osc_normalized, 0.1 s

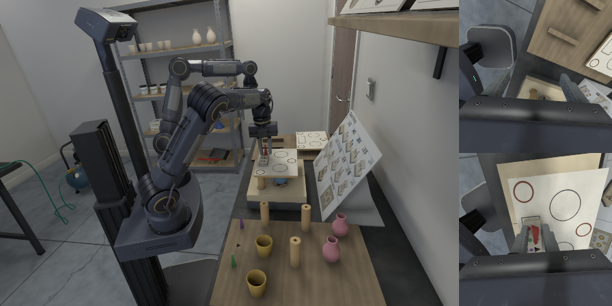R 476 1 165, 4 -5 -100, 93 -36 5, 25. L 489 255 236, -1 -10 -99, 100 -4 0, 90. Base. Camera 249 -915 644, 7 89 -45, 98 -14 -12

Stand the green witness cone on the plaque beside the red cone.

[-0.005, -0.003, 0.075, 0.000, 0.000, 0.000, 0.55, 0.000, 0.000, 0.000, 0.000, 0.000, 0.000, -0.64, 0.000, 0.000, 0.000]
